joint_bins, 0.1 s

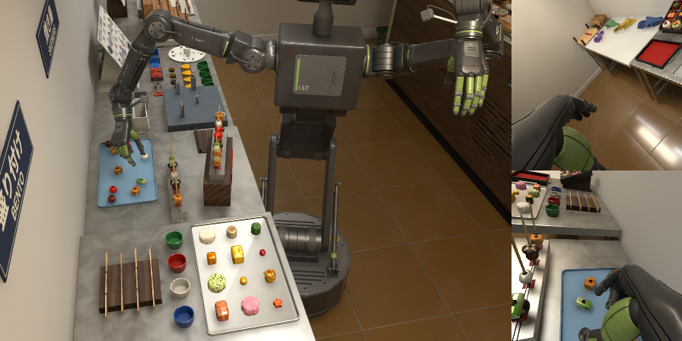R joints 0 109 -83 82 49 51 75, 202 -610 89, 10 41 -91, 97 -24 0, 34, tips 15 13 125, 15 81 126, 6 44 74, -10 40 66, -21 39 60. L joints 132 51 -86 85 92 -97 34, 482 289 553, 0 0 -100, -100 0 0, 96, tips 15 12 123, 21 -106 124, 4 -106 125, -13 -107 122, -28 -104 102. Torso joints 465. Base. Camera 1566 -160 1161, -78 -2 -63, -5 100 3

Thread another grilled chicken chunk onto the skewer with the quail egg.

130 124 115 121 142 134 129 91 128 128 128 128 128 128 128 128 128 128 128 128 128 128 128 128 128 128 128 128 128 128 255 128 128 128 128 128 128 128 128 128 128 128 128 128 128 128 128 128 128 128
